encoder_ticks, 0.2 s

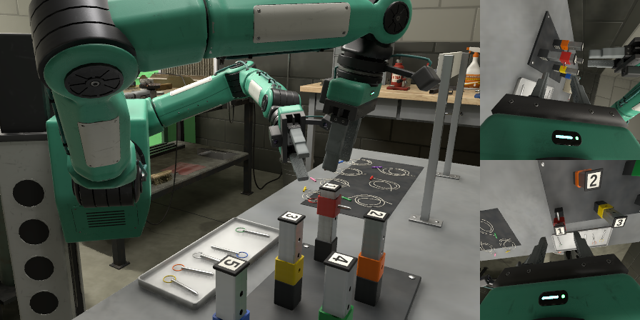R joints -1 129 11 95 -42 99 -124, 437 -479 188, -12 12 -99, -69 -73 0, 55. L joints 112 -2 -94 92 121 -18 72, 431 -349 140, -8 -92 -39, -17 -37 91, 46. Torso joints 361. Camera 164 -1027 354, 21 94 -28, 98 -21 1
2036,3517,2176,3133,1569,3179,633,55,3320,2022,980,3090,3421,1845,2869,46,361

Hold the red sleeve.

2039,3511,2167,3147,1566,3165,654,55,3283,1975,944,3086,3382,1985,2866,46,361
